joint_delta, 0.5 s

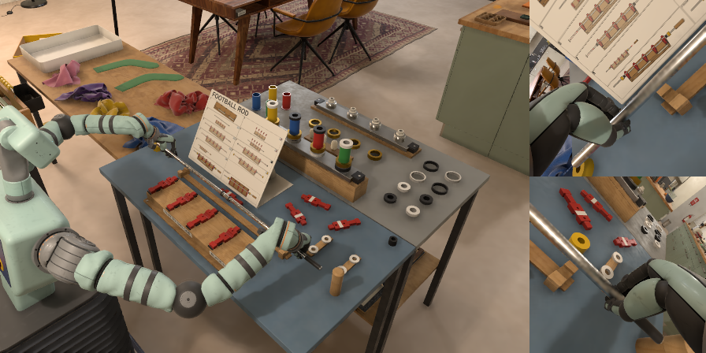R joints 50 64 -7 65 87 -85 20, 623 -520 57, 0 0 -100, 100 -1 0, 0, tips 14 36 103, 18 43 104, 6 39 103. L joints 78 56 -57 96 79 -88 84, 625 181 55, 0 0 -100, -100 0 0, 0, tips 14 -36 102, 18 -42 104, 6 -38 103. Torso joints 191. Base. Camera -57 -1079 1089, 53 56 -64, 73 -69 0

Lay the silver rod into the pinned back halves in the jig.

R321584590687568493582500t504527484i498481489m498493496 L485578500676534439620500t503476487i498518490m499506496 T501 B500500500
